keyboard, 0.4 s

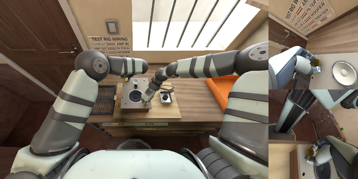R 77 511 253, -1 100 1, -74 0 -67, 15, tips 13 20 104, 12 59 105, 5 36 62, -8 34 55. L -61 510 448, 0 100 -1, 71 0 -70, 16, tips 12 -19 104, 12 -60 106, 6 -36 59, -8 -34 53. Base. Head 0 55. Camera 636, 0 82 57, 100 0 0

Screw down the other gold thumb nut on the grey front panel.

R> a1 q2 L> d1 s2 q2 thumb 0 2 1
